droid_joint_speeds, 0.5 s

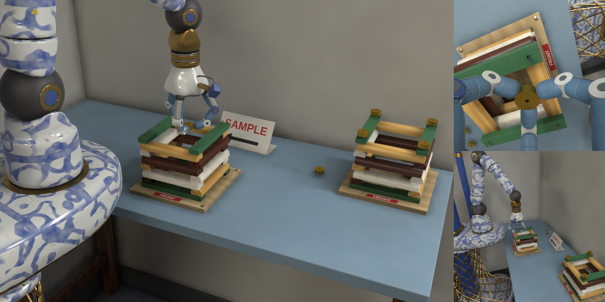R joints -3 7 -27 134 5 40 -168, 342 -117 977, 0 0 -100, -78 63 0, 20, tips 0 -20 132, 14 8 132, -16 9 132. Torso joints 563. Base. Camera -430 -826 1463, 70 55 -46, 61 -79 0

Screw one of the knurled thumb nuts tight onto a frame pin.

[0.06, 0.03, -0.02, -0.01, 0.03, -0.02, -0.09, 0.97, 0.000, 0.000, 0.000, 0.000, 0.000, 0.000, -0.001, 0.002, 0.000, 0.000, 0.000, 0.000, 0.000]
